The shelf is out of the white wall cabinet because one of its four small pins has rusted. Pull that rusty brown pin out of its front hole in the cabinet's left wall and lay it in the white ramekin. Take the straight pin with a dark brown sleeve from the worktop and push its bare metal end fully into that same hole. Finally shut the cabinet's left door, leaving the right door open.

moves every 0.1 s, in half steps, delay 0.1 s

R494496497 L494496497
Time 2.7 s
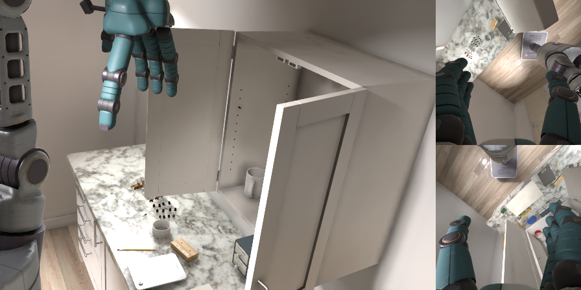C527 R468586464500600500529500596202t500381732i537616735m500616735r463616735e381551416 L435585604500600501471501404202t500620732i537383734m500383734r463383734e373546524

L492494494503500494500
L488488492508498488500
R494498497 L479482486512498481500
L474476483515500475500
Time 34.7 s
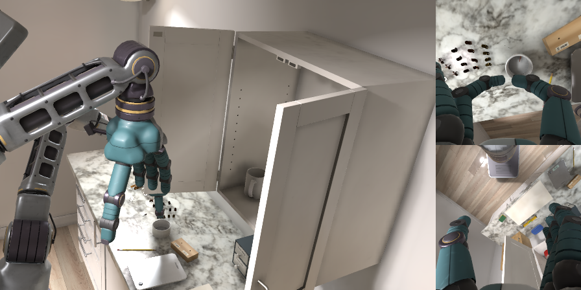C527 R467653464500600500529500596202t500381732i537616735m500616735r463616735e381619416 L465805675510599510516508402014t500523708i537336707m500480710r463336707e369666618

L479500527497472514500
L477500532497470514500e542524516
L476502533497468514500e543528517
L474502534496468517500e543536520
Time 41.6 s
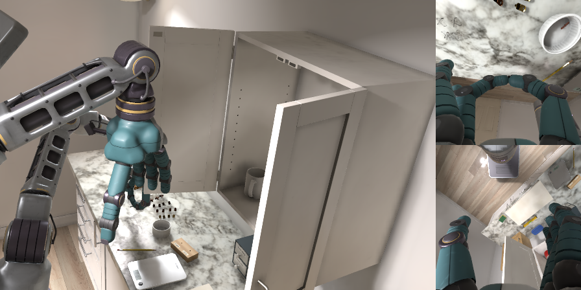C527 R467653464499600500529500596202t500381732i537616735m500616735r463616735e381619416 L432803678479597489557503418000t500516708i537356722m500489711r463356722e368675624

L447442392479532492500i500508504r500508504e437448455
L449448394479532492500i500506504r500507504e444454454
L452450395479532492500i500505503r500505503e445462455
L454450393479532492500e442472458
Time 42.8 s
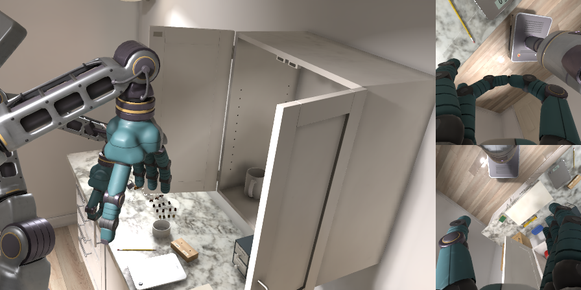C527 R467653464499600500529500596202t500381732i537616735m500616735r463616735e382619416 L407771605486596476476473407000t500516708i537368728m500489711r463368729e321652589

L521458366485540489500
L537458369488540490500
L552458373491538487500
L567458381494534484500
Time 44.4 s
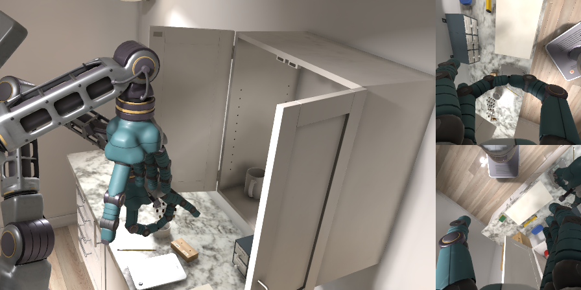C527 R467653464500600500529500596202t500381732i537616735m500616735r463616735e381619416 L478730548537592513424538447000t500516708i537368728m500489711r463368729e348638587

L588424534529492455500
L585422536529492455500
L580422537529492455500
L576422539527492456500
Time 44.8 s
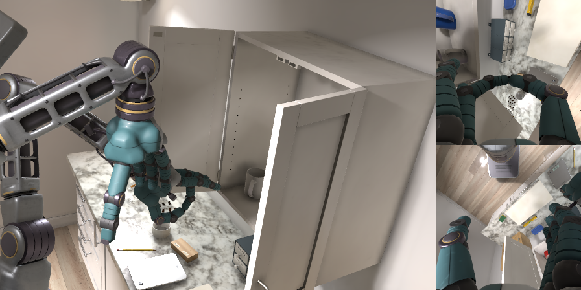C527 R467653464500600500529500596202t500381732i537616735m500616735r463616735e381619416 L498715557559573533443567453000t500516708i537368728m500489711r463368729e350633580

L571422538529490457500
L568422538530490456500
L564422537529490455500
L559422535529492455500
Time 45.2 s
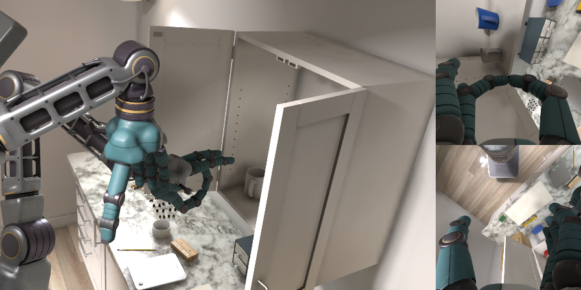C527 R467653464500600500529500596202t500381732i537616735m500616735r463616735e381619416 L515699566573546550468588465000t500516708i537368728m500489711r463368729e357628573

L555422534530492456500
L551422532530492456500
L547420530530492456500
L543420529530494456500
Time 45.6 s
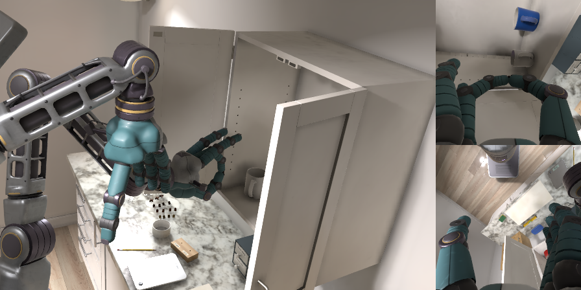C527 R467653464500600500529500596202t500381732i537616735m500616735r463616735e381619416 L529681575578508562502599485000t500516708i537368728m500489711r463368729e374623565

L537420526529494457500
L531420525530494459500
L527418524532492457500
L523418525532494457500
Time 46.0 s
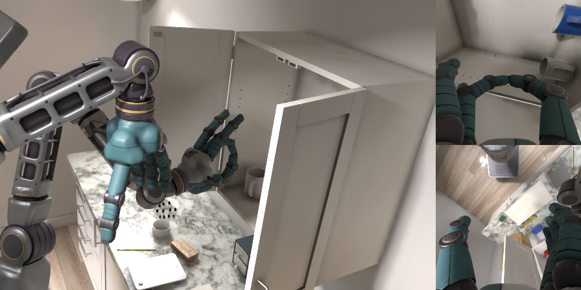C527 R467653464500600500529500596202t500381732i537616735m500616735r463616735e381619416 L537664581573474564530595505000t500516708i537368728m500489711r463368729e393622559

L520418528530494459500
L513420532529494460500
L506426530526494466500
L499434534522496471500
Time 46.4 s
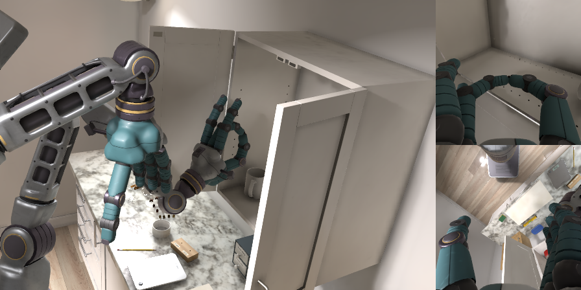C527 R468653464500600500529500596202t500381732i537616735m500616735r463616735e381619416 L540650587560447559551583523000t500516708i537368728m500489711r463368729e406624556

L493442539518496475500
L488456541514498482500
L487470533
L488482522503500497500
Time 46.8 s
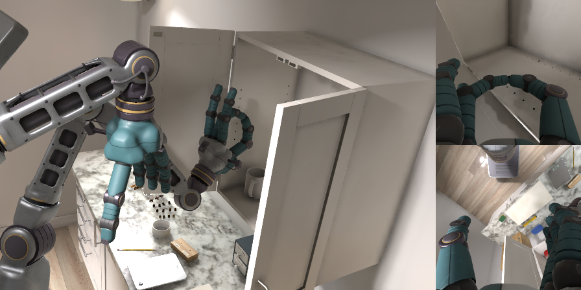C527 R467653464500600500529500596202t500381732i537616735m500616735r463616735e381619416 L540638596548430553564569534000t500516708i537368728m500489711r463368729e413626556

L491488508m500504498r500500499
Li500497498m500503499r500496497
Li500493496r500492495
Lt500498498i500491495r500491495
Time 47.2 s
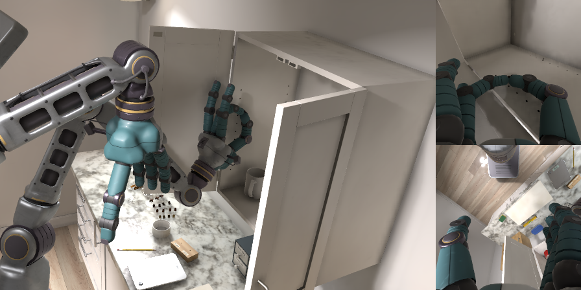C527 R467653464500600500529500596202t500381732i537616735m500616735r463616735e381619416 L539637598548429552564568535000t500516708i537367728m500489711r463368728e413626557

L493494501i500492496r500492496
L488496505
L488496508t500498499i500497498r500497498
L490496509
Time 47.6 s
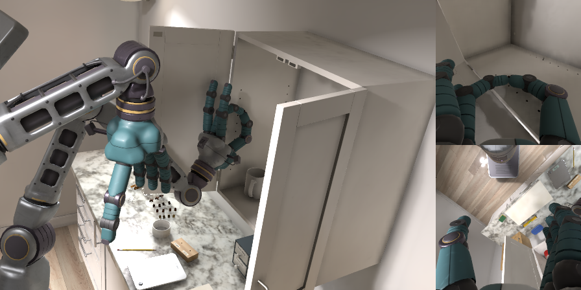C527 R467653464499600500529500596202t500381732i537616735m500616735r463616735e381619416 L539637598547429552564569535000t500516708i537357723m500489711r463357723e412626557

L491494508
L493494507
L493494504
L494494503
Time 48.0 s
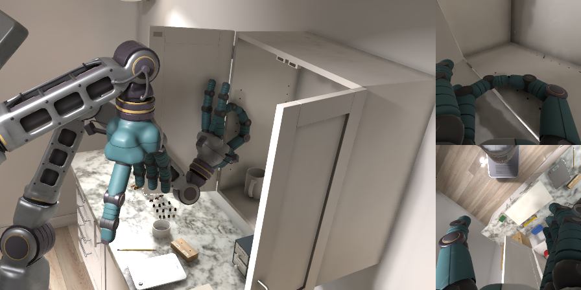C527 R467653464500600500529500596202t500381732i537616735m500616735r463616735e381619416 L537637601548429552564569535000t500516708i537356722m500489711r463356722e411626558

hold
L494494500
hold
hold
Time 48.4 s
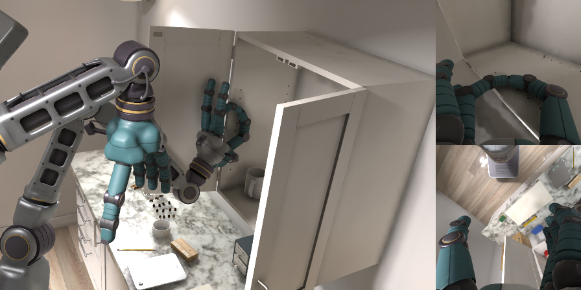C527 R467653464500600500529500596202t500381732i537616735m500616735r463616735e381619416 L537636601547429552564568535000t500516708i537356722m500489711r463356722e411626558

hold
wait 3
L494496497
hold
hold
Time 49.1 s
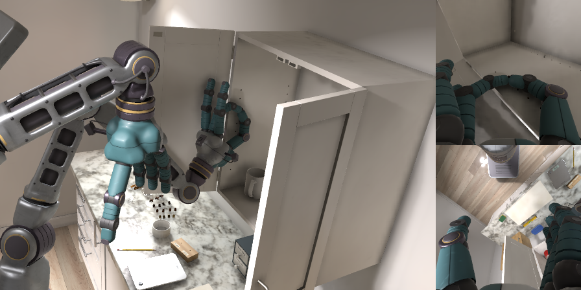C527 R467653464500600500529500596202t500381732i537616735m500616735r463616735e381619416 L537637601547429552564569535000t500516708i537356722m500489711r463356722e411626558

L496494496501500499500
hold
L496496498i500499499m500504497r500499499
L496496501
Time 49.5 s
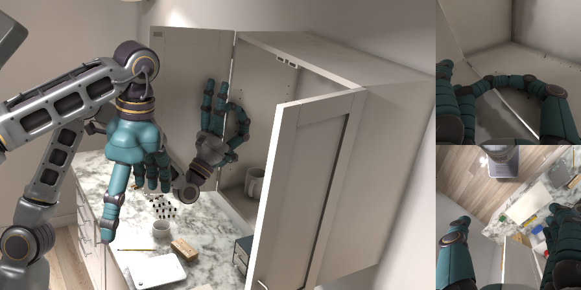C527 R467653464500600500529500596202t500381732i537616735m500616735r463616735e381619416 L537636601547429552564568535000t500516708i537356722m500489712r463356722e411626558

L494496503
hold
L493496501
hold
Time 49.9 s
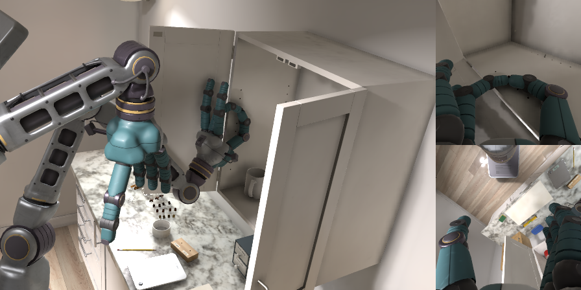C527 R467653464500600500529500596202t500381732i537616735m500616735r463616735e381619416 L537637602547429552564568535000t500516708i537355721m500489711r463355721e411626558

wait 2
Lt500499499m500503498
Lt500499500m500501499
Lt500501500m500499500
hold
Lt500503500i500497498m500495500r500497498
Lt500507500i500489493m500492500r500489493
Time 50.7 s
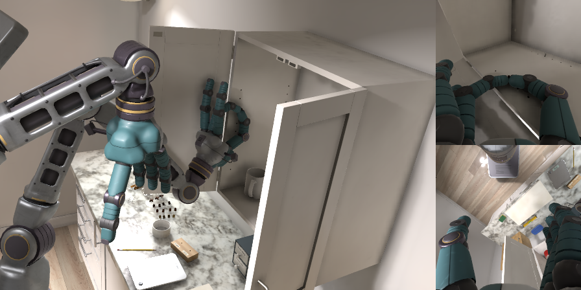C527 R467653464500600500529500596202t500381732i537616735m500616735r463616735e381619416 L537637602547429552564568535000t500517708i537355721m500488711r463355721e411626558

Lt500505500i500487491r500486490
Li500488491r500488490
Li500492493r500492493
Li500495495r500495496
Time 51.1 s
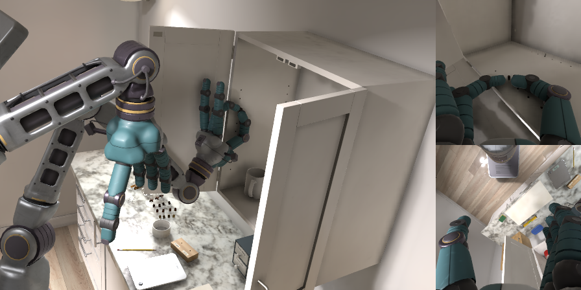C527 R467653464500600500529500596202t500381732i537616735m500616735r463616735e381619416 L537637602547429552564568535013t500522708i537341711m500481711r463341710e411626558

Li500497497r500497498
L500496489i500498498r500499499
L505494479
L510490472
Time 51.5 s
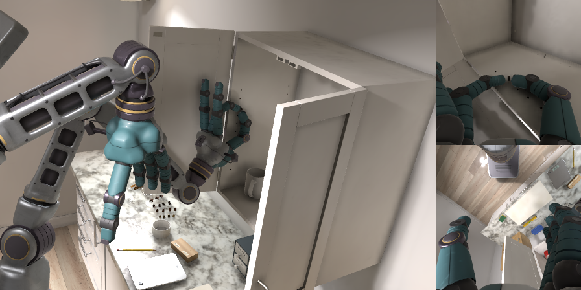C527 R467653464500600500529500596202t500381732i537616735m500616735r463616735e381619416 L537637601547429552564568535013t500522708i537337707m500480711r463337707e411626558

L508486473
L502478479
L496470484r500499500
L490468493
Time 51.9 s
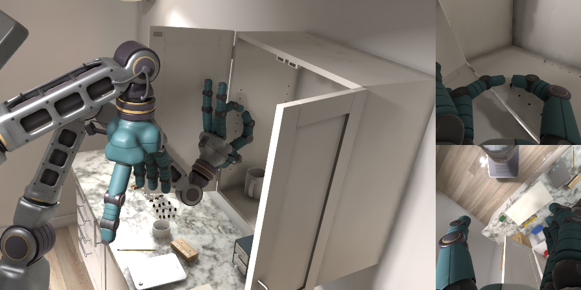C527 R468653464500600500529500596202t500381732i537616735m500616735r463616735e381619416 L539634596547429552564568535013t500522708i537336707m500480711r463336707e412626557

L489474500
L492484500
L496492498
hold
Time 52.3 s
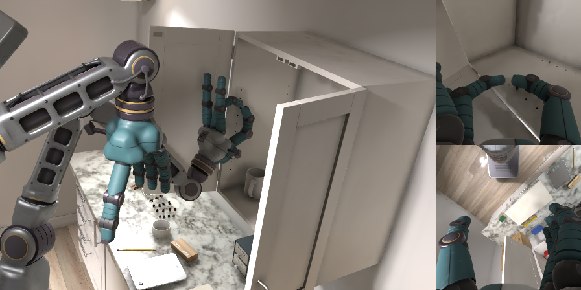C527 R467653464500600500529500596202t500381732i537616735m500616735r463616735e381619416 L538630596547429552564568535013t500522708i537336707m500480711r463336706e408625557

hold
L493498501
L490498507
L488498508
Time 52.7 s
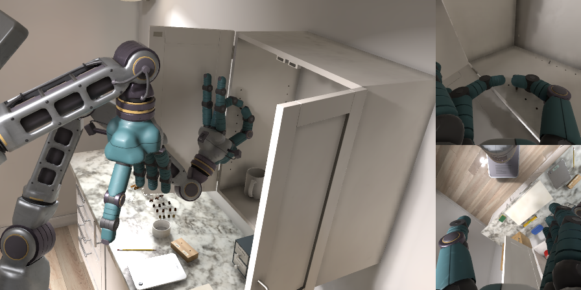C527 R467653464500600500529500596202t500381732i537616735m500616735r463616735e381619416 L538630596547429552564568535013t500522708i537336707m500480711r463336706e409625557

L491496508
L491496508
L490494509
L488494508
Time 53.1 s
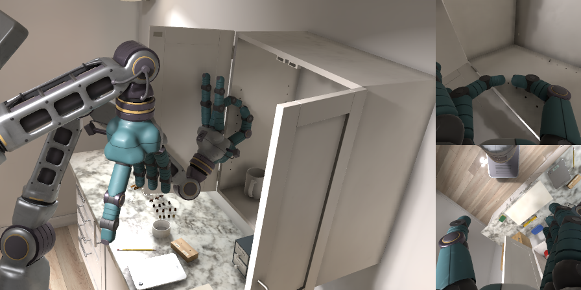C527 R468653464500600500529500596202t500381732i537616735m500616735r463616735e381619416 L537631598547429552565568535013t500522708i537336707m500480711r463336706e408625558

L490494509
L490496509
L490496509
hold
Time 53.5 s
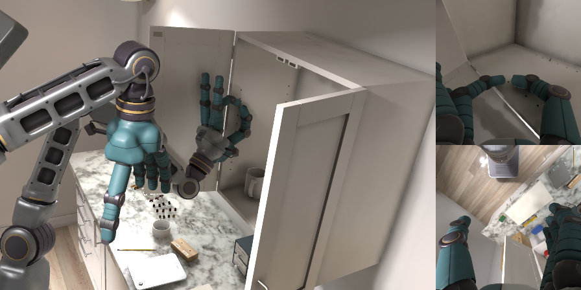C527 R468653464500600500529500596202t500381732i537616735m500616735r463616735e381619416 L537631599547429552565568534013t500522708i537336707m500480711r463336706e407624558

L490494509
R494496500 Lt500501501
hold
L490494504
L495492483501502501500
L496486457503506503500
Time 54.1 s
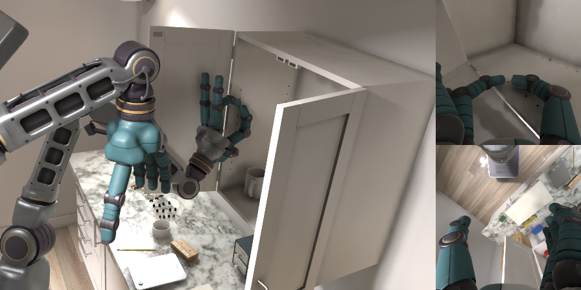C527 R468653464500600500529500596202t500381732i537616735m500616735r463616735e381619416 L537631599547429552565568534014t500522708i537336707m500480711r463336706e407624558

L489474434501512507500
L478462425502518511500
R495498494 L460454433502522514500
L450450445502526517500t500499499
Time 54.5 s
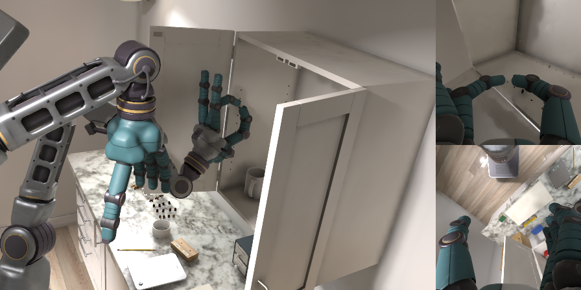C527 R468653464499600500529500596202t500381732i537616735m500616735r463616735e381619416 L535627589554431548564571530014t500523708i537336707m500480711r463336706e397623560

L443452455502528517500
L441452459504528516500
R499498499 L439456461504528516500
L436456463502528514500
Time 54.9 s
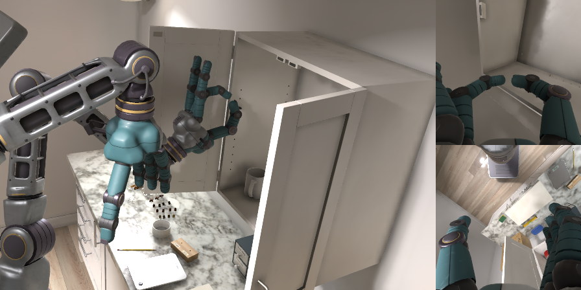C527 R467653464499600500529500596202t500381732i537616735m500616735r463616735e381619416 L525618578569438537560578520013t500522708i537336706m500480711r463336707e367623566

L429460464502528514500
L425462468502526514500
L421464470502526511500
L416466471501528510500
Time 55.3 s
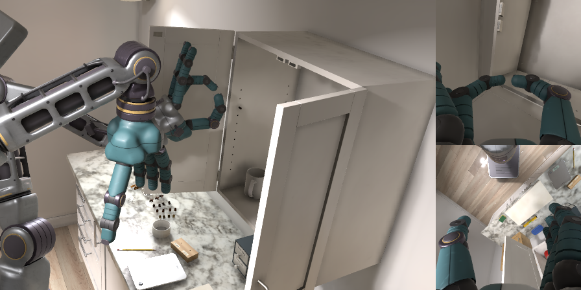C527 R467653464499600500529500596202t500381732i537616735m500616735r463616735e382619416 L510610569582446521553584509013t500522708i537336706m500480711r463336707e329636571

L411472471501528510500
L402476473501526510500
L396478476500526508500
L389482480500528508500
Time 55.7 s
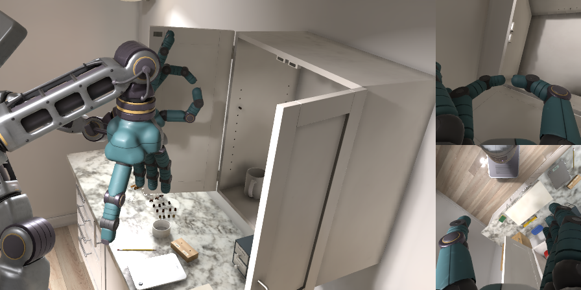C527 R467654464499600500529500596202t500381732i537616735m500616735r463616735e382619416 L495605564587451508549587501013t500522708i537336706m500480711r463336707e309649574

L385486486500526508500
L381488498497526508500
L382488508497524508500
L388490526498522510500
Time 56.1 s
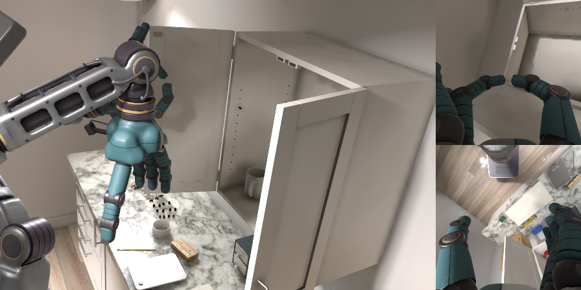C527 R467653464499600500529500596202t500381732i537616735m500616735r463616735e382619416 L472603561590457493542590492013t500522708i537336706m500480711r463336707e289675580

L398492545500522511500
L412490570500520511500
L431490590501518513500
L456490603505516514500
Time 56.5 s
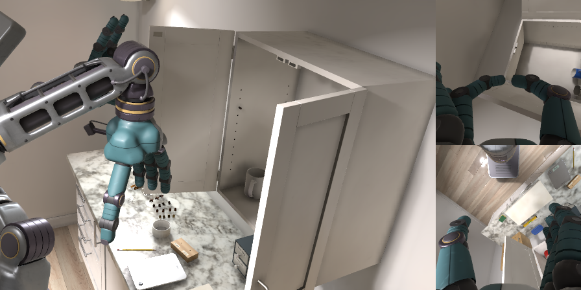C527 R467653464499600500529500596202t500381732i537616735m500616735r463616735e382619416 L451603570591464480533593485013t500522708i537336706m500480711r463336707e283700588

L484490607505514514500e550514563
L513494602507514513500e566498569
L534498588508514509500e579494574
L551502570507514505500e580496570
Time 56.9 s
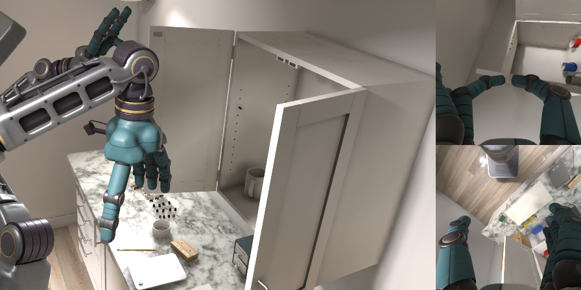C527 R467653464500600500529500596202t500381732i537616735m500616735r463616735e381619416 L447602594591476467521597487013t500522708i537336706m500480711r463336707e298704607

L554504550506512500500
L550504530504510499500
L537502517503506500500
L520498507
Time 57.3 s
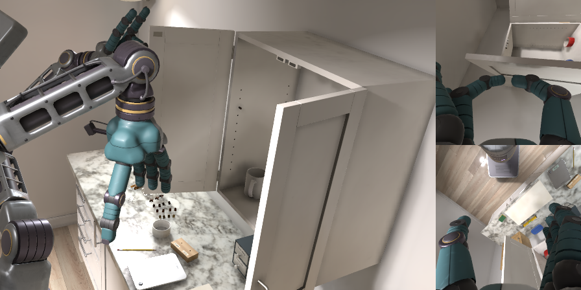C527 R468654464500600500529500596202t500381732i537616735m500616735r463616735e381619416 L458604604587479456519598490013t500522708i537336706m500480711r463336707e313704618

hold
hold
L493496498
hold
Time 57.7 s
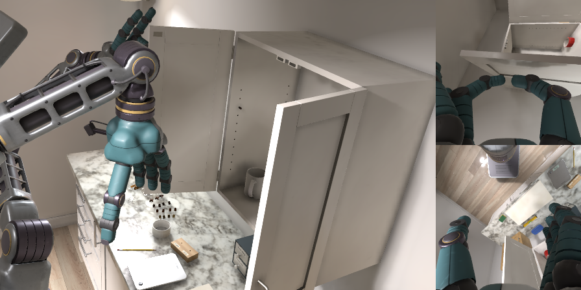C527 R467653464500600500529500596202t500381732i537616735m500616735r463616735e381619416 L460604604587479456518598490013t500522708i537336706m500480711r463336707e314704618

hold
L497498500501500499500
hold
hold
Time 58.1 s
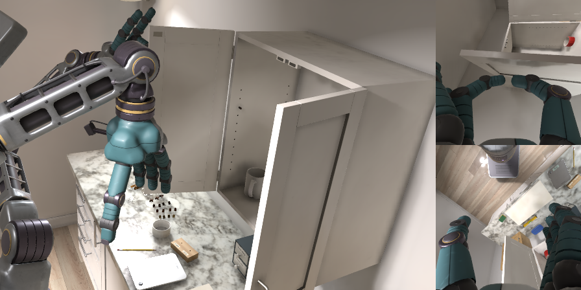C527 R467654464500600500529500596202t500381732i537616735m500616735r463616735e381619416 L460605605588479456519598490013t500522708i537336706m500480711r463336707e313704618

L496496498
hold
hold
L499496487
L503496470
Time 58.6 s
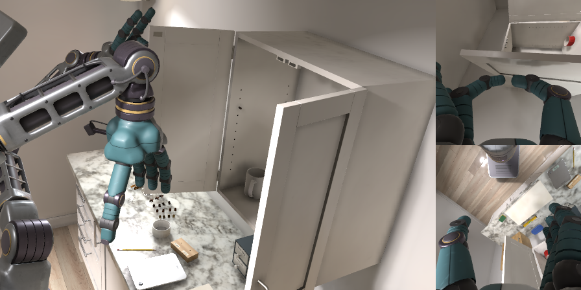C527 R467653464500600500529500596202t500381732i537616735m500616735r463616735e381619416 L460605605587479456519598491013t500522708i537336706m500480711r463336707e313704618

L506496459
L505496458
L505498458500498500500
L503498456
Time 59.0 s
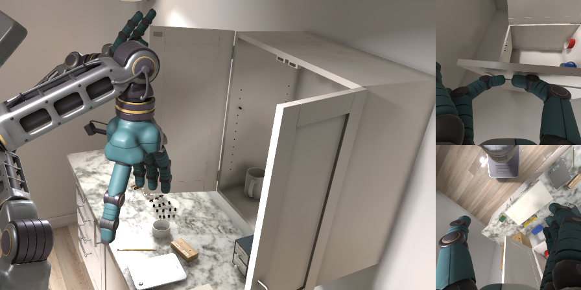C527 R467654464500600500529500596202t500381732i537616735m500616735r463616735e381619416 L462605596588479457519598491013t500522708i537336706m500480711r463336707e311703616

L508498444500496500500
L513498434500494500500
L520496422500494500500
L528496415501494499500
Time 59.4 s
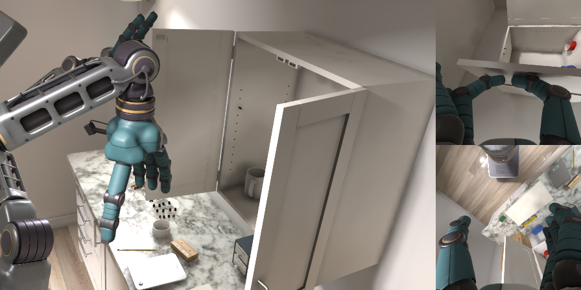C527 R467653464499600500529500596202t500381732i537616735m500616735r463616735e382619416 L465605583589479460519598491013t500522707i537336706m500480711r463336707e307697611

L538498414501492499500
L546498414500492500500
L553498419500492500500
L559498422501494499500
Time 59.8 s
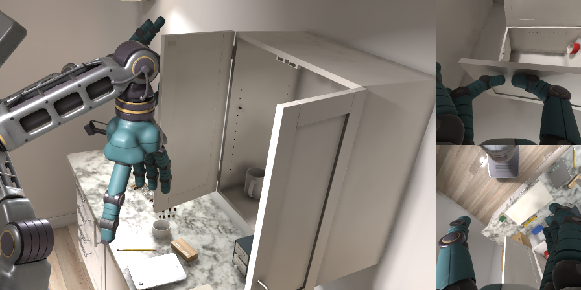C527 R467653464500600500529500596202t500381732i537616735m500616735r463616735e382619416 L474605568592479465519598492013t500522707i537336706m500480711r463336707e305688605

L567498428501494499500
L572498434500492500500
L576498441500490500500
L577498448500488497500
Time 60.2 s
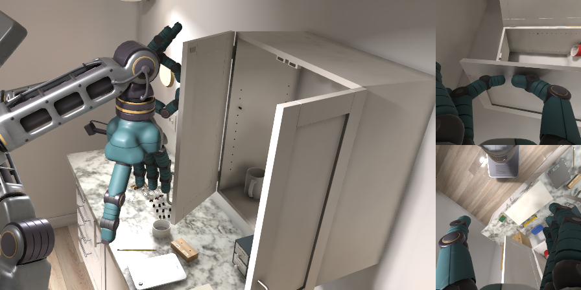C527 R468654464500600500529500596202t500381732i537616735m500616735r463616735e382619416 L489605554593480471519598493013t500522707i537336706m500480711r463336707e308671597

L578496458500484497500
L578496464500482497500
L576496471501480499500
L573496479501480499500
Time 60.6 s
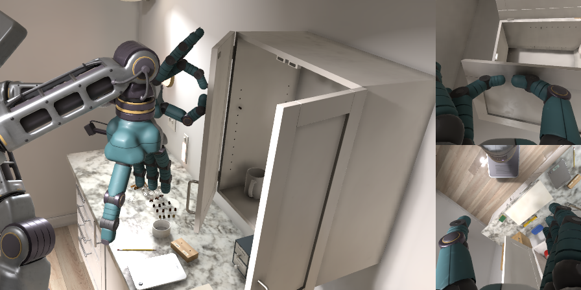C527 R467654464500600500529500596202t500381732i537616735m500616735r463616735e382619416 L507605545596479481520598496013t500522707i537336706m500480711r463336707e316650582

L570496487501480499500
L565496492499482499500e556432416
L562496497499484499500
L558494501500484497500
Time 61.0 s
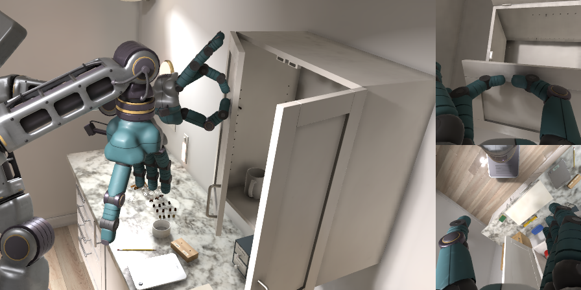C527 R468654464500600500529500596202t500381732i537616735m500616735r463616735e382619416 L523605543598480494520598498013t500522707i537336706m500480711r463336707e326633562

L552494504501484499500
L547494503501486499500
R494496497 L541492506501488499500
L538494509501490499500
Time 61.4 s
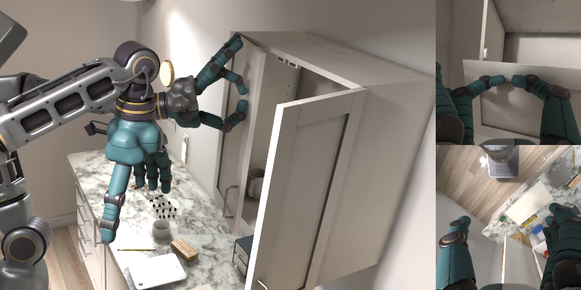C527 R468654464500600500529500596202t500381732i537616735m500616735r463616735e382619416 L535605544598480504520598501013t500522707i537336706m500480711r463336707e338623548

L532494508500490497500
L528494507500492497500
L521494505500494500500
L518492505500494500500
